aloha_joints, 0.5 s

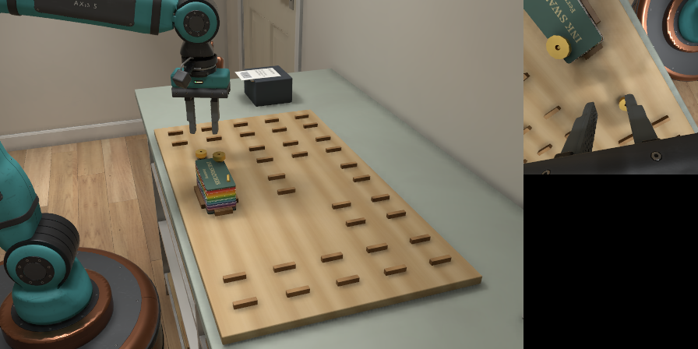R joints -12 -21 121 0 79 -80, 435 78 111, 0 0 -100, -100 -3 0, 36. Camera 665 -916 565, -9 87 -49, 99 11 0
[-0.208, -0.359, 2.117, -0.003, 1.379, -1.392, 0.32]

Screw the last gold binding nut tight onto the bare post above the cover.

[-0.322, -0.360, 2.206, 0.003, 1.293, -1.857, 0.33]
